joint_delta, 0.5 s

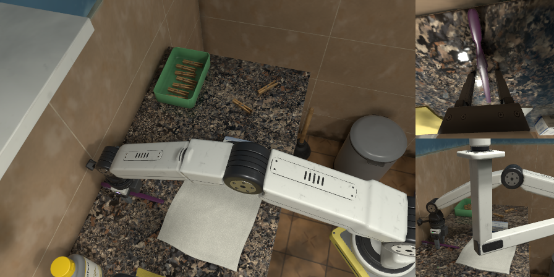R joints -46 69 49 0 62 0, 545 446 924, 0 0 -100, 71 -71 0, 38. Camera 96 375 1834, 47 -18 -86, -47 -88 -7

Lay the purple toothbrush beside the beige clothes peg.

R500498501500502500462
